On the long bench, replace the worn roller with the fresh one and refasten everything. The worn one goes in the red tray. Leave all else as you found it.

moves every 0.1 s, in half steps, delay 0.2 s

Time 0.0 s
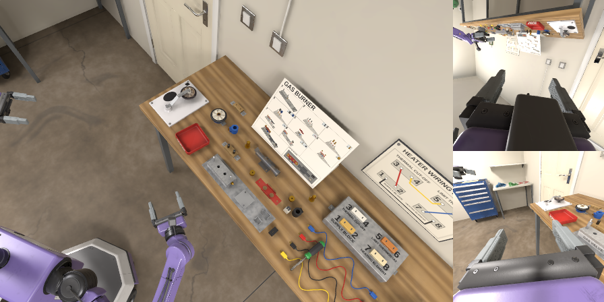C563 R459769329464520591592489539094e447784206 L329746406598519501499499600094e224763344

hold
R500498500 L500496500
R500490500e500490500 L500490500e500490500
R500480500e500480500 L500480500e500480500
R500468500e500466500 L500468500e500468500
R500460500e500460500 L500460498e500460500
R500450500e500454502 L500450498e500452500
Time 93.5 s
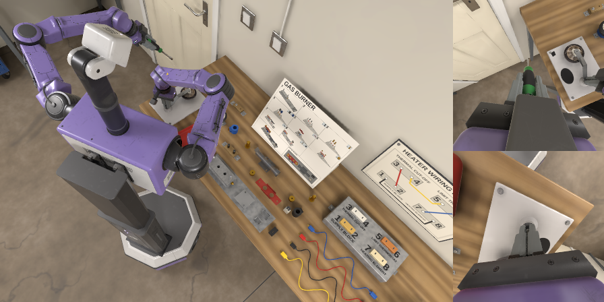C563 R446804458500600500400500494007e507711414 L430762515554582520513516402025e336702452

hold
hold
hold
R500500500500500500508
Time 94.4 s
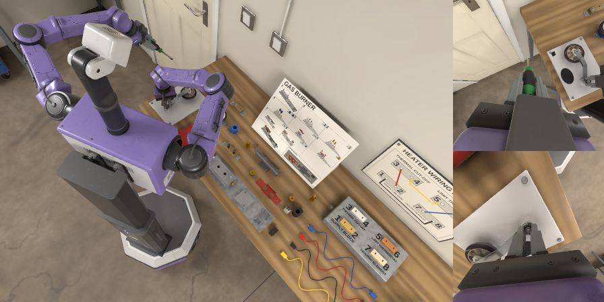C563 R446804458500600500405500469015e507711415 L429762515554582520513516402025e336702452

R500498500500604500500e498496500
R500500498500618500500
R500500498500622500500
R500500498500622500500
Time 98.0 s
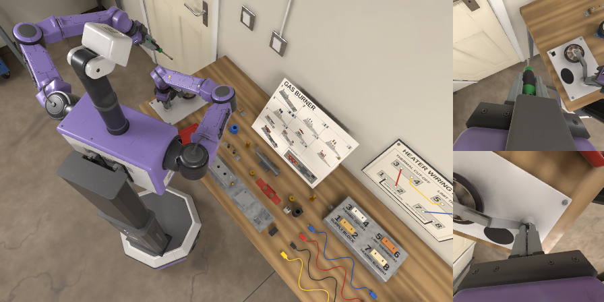C563 R446804458500600500482500402007e512726413 L430762515554582520513516402025e336702452

R500498500500380500500
R500498500500378500500
R500498500500378500500
R500498500500378500500
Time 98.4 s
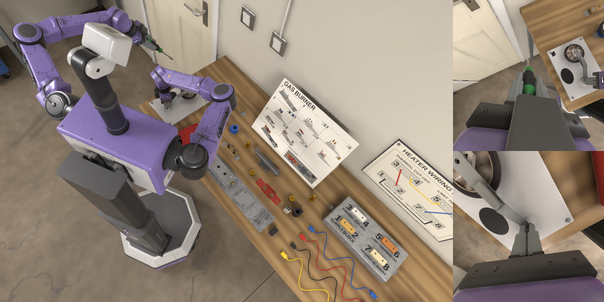C563 R446804458500600500543500410007e511722414 L430762515554582520513516402025e336701452

R500498500500376500500
R500498500500376500500
R500498500500378502500
R500498500500378502500
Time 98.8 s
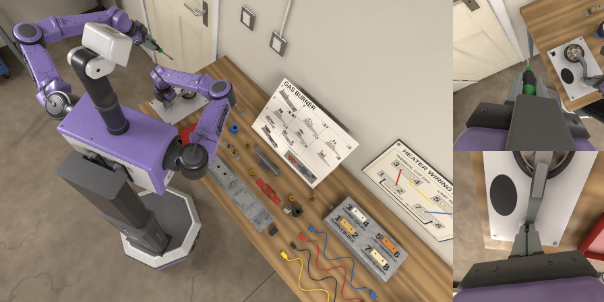C563 R446804458500600500598500478007e510719414 L430762515554582520513516402025e336702452

R500498500500378500500
R500498500502376500500
R500498500500378500500
R500498500500378500500
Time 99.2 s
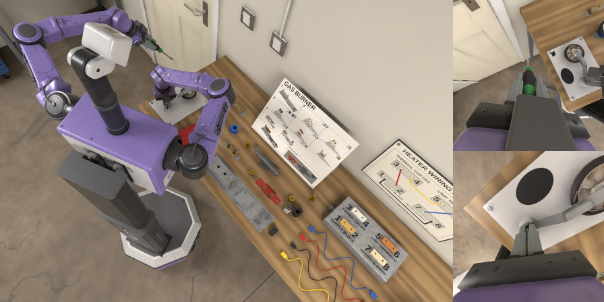C563 R446804458500600500584500555007e509716414 L430762515554582520513516402025e336702452

R500498500500378500500
R500498500500376500500
R500498500500376500500
R500498500500378500500
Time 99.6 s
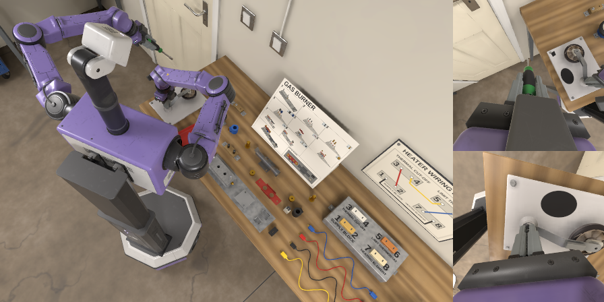C563 R446804458500600500518500598007e508714414 L430762515554582520513516402025e336702452

R500498500500378500500
R500498500500378500500
R500500500498376500500
R500500500498376500500
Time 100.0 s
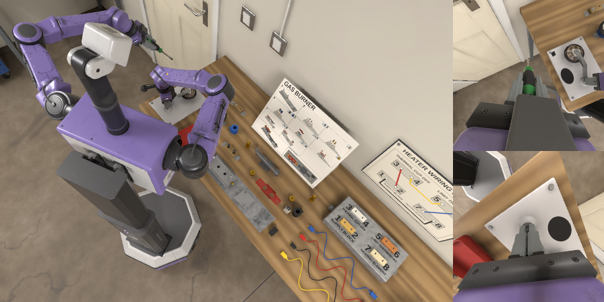C563 R446804458500600500442500581007e507712414 L430762515554582520513516402025e336701452

R500500500500378500500
R500498500500378500500
R502498500500378500500
R502498500500402500500
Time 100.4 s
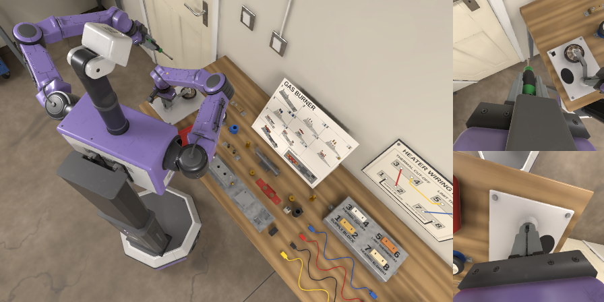C563 R446804458500600500403500524007e507711415 L430762515554582520513516402025e336702452

R500498500500444500500
hold
hold
hold
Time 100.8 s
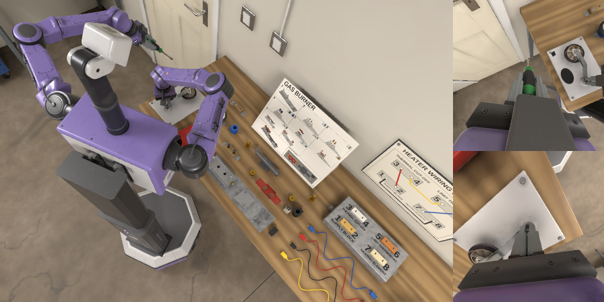C563 R446803458500600500405500470007e506710415 L430762515554582520513516402025e336702452

R502488498
R502476498500504500500
R504460499500522500500
R510452500500546500500
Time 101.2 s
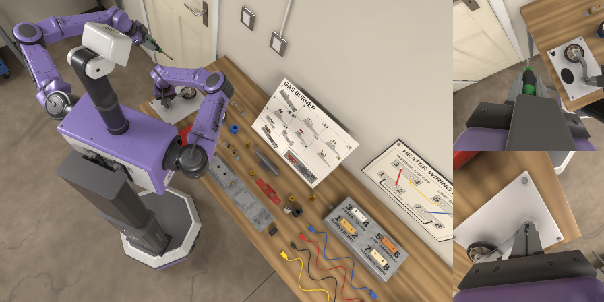C563 R446801458500600500404500471007e507709414 L430762515554582520513516402025e336702452

R545458503500568500500
R584470504500584500500e560472472
R612486503500590500500
R620494504500592500500
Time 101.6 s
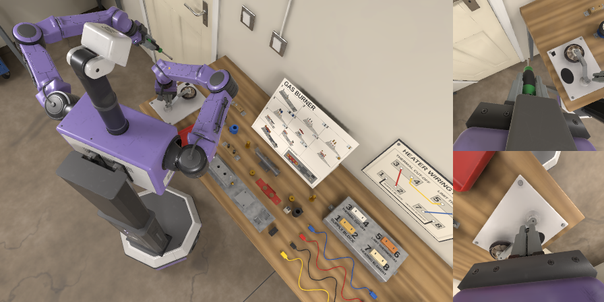C563 R456793459500600501401500517007e513704411 L429763515554582520513515402025e336702452

R621500506500592500500
R619500506498592500500
R619500506498592500500
R621500506500592500500
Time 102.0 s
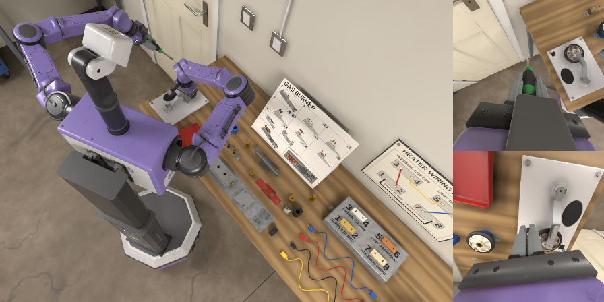C563 R479793460500600500429500570007e527703403 L430762515554582520513516402025e336702452

R620502504500592500500
R620500504500592498500
R618500504500592498500
R619498506500590498500
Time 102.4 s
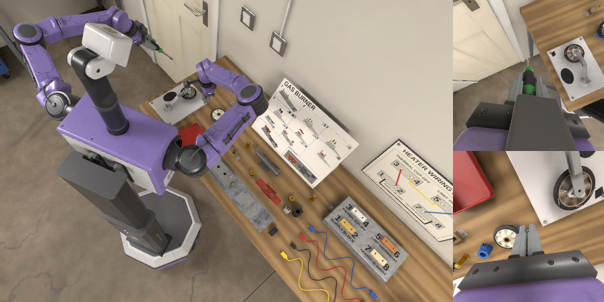C563 R499793461499600500475500597007e538704395 L430762515554582520513516402025e336702452

R619500506500590500500
R619502506500592500500
R614506505500592500500
R604514505500592498500
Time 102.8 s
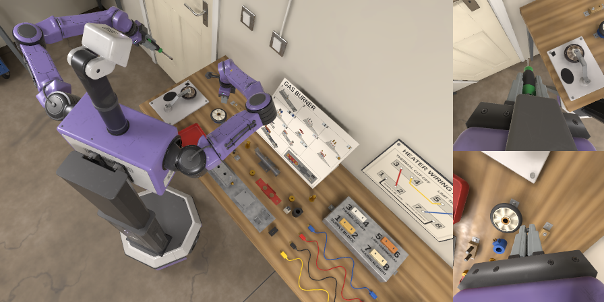C563 R522793462499600500534500594007e544705388 L429762515554582520513516402025e336702452

R574534504500590498500
R541550503500588498500
R516556501500580500500
R504550501502566500500
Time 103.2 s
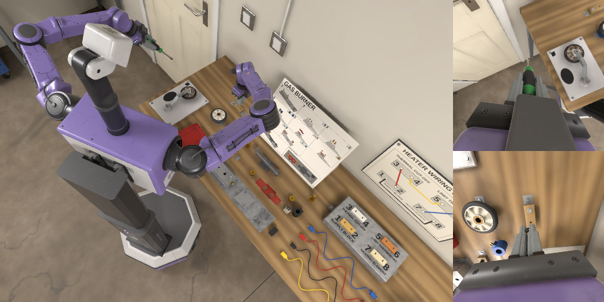C563 R537799462500600500581501558007e546710387 L430762515554582520513516402025e336702452

R500532500502540500500
R500514500500518498500
hold
R500500498500500500500
